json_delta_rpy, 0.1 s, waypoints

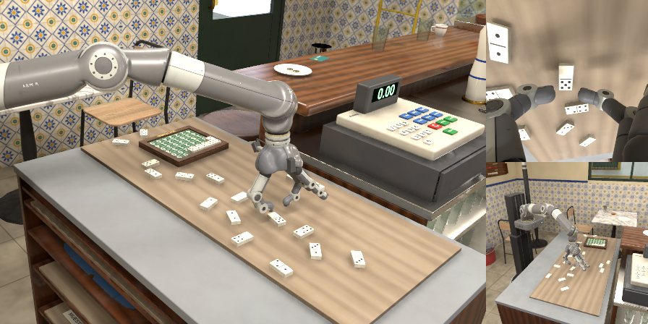R 797 -291 57, 6 -10 -99, 100 -1 6, 31, tips 0 -29 158, 30 123 159, 0 26 160, -30 122 159. Base. Camera 80 -1200 738, 49 75 -44, 85 -52 7

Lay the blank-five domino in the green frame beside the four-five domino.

{"arm": {"position": {"x": 0.6, "y": 0.7, "z": -0.2}, "rotation": {"roll": -0.3, "pitch": 0.0, "yaw": 0.7}, "grip": 0.20, "thumb": {"thumb_x": 0.0, "thumb_y": 0.6, "thumb_z": 0.1}, "index": {"index_x": 0.0, "index_y": 1.7, "index_z": -1.3}, "middle": {"middle_x": 0.0, "middle_y": -0.2, "middle_z": -0.1}, "ring": {"ring_x": 0.0, "ring_y": 2.9, "ring_z": -2.8}}, "base": {"forward": -0.8, "left": 0.0, "turn_left": 0.0}}
